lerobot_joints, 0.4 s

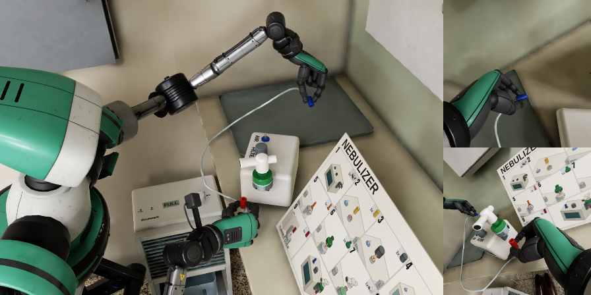R joints 55 37 -57 133 24 -51 113, 445 103 106, 3 93 -38, 100 -3 -2, 2, tips 16 35 124, 16 59 125, 7 45 63, -10 43 56, -22 42 51. L joints 84 53 -30 70 61 -94 20, 624 437 174, -5 -23 -97, -96 -25 11, 3, tips 17 -34 125, 16 -59 126, 6 -45 64, -10 -42 57, -22 -42 51. Torso joints 173. Base. Camera 487 -606 867, -9 77 -64, 100 6 -7
{"right_j1.pos": 55.0, "right_j2.pos": 36.7, "right_j3.pos": -57.3, "right_j4.pos": 132.9, "right_j5.pos": 23.7, "right_j6.pos": -50.8, "right_j7.pos": 113.4, "right_grip.pos": 3, "right_thumb_x.pos": 16.0, "right_thumb_y.pos": 34.6, "right_thumb_z.pos": 124.1, "right_index_x.pos": 15.7, "right_index_y.pos": 59.1, "right_index_z.pos": 124.8, "right_middle_x.pos": 6.8, "right_middle_y.pos": 44.9, "right_middle_z.pos": 63.1, "right_ring_x.pos": -10.3, "right_ring_y.pos": 42.7, "right_ring_z.pos": 56.1, "right_little_x.pos": -21.9, "right_little_y.pos": 41.8, "right_little_z.pos": 50.9, "left_j1.pos": 84.4, "left_j2.pos": 53.5, "left_j3.pos": -30.1, "left_j4.pos": 70.3, "left_j5.pos": 60.9, "left_j6.pos": -93.8, "left_j7.pos": 20.3, "left_grip.pos": 3, "left_thumb_x.pos": 17.2, "left_thumb_y.pos": -33.9, "left_thumb_z.pos": 124.7, "left_index_x.pos": 15.7, "left_index_y.pos": -58.5, "left_index_z.pos": 125.7, "left_middle_x.pos": 6.4, "left_middle_y.pos": -44.8, "left_middle_z.pos": 63.6, "left_ring_x.pos": -9.9, "left_ring_y.pos": -42.5, "left_ring_z.pos": 56.7, "left_little_x.pos": -22.2, "left_little_y.pos": -42.0, "left_little_z.pos": 51.5, "t1.pos": 172.6, "forward.pos": 0.0, "left.pos": 0.0, "turn_left.pos": 0.0}

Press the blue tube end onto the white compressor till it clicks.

{"right_j1.pos": 55.0, "right_j2.pos": 36.8, "right_j3.pos": -57.3, "right_j4.pos": 132.9, "right_j5.pos": 23.6, "right_j6.pos": -50.8, "right_j7.pos": 113.4, "right_grip.pos": 0, "right_thumb_x.pos": 16.2, "right_thumb_y.pos": 47.6, "right_thumb_z.pos": 120.1, "right_index_x.pos": 18.0, "right_index_y.pos": 44.7, "right_index_z.pos": 119.3, "right_middle_x.pos": 6.8, "right_middle_y.pos": 45.0, "right_middle_z.pos": 63.0, "right_ring_x.pos": -10.5, "right_ring_y.pos": 43.0, "right_ring_z.pos": 56.0, "right_little_x.pos": -21.4, "right_little_y.pos": 41.8, "right_little_z.pos": 50.8, "left_j1.pos": 81.9, "left_j2.pos": 54.9, "left_j3.pos": -27.3, "left_j4.pos": 74.4, "left_j5.pos": 68.3, "left_j6.pos": -93.4, "left_j7.pos": 5.8, "left_grip.pos": 0, "left_thumb_x.pos": 17.1, "left_thumb_y.pos": -43.0, "left_thumb_z.pos": 122.0, "left_index_x.pos": 16.7, "left_index_y.pos": -49.6, "left_index_z.pos": 123.1, "left_middle_x.pos": 6.3, "left_middle_y.pos": -44.9, "left_middle_z.pos": 63.9, "left_ring_x.pos": -10.0, "left_ring_y.pos": -42.4, "left_ring_z.pos": 56.6, "left_little_x.pos": -21.4, "left_little_y.pos": -41.5, "left_little_z.pos": 50.9, "t1.pos": 172.6, "forward.pos": 0.0, "left.pos": 0.0, "turn_left.pos": 0.0}
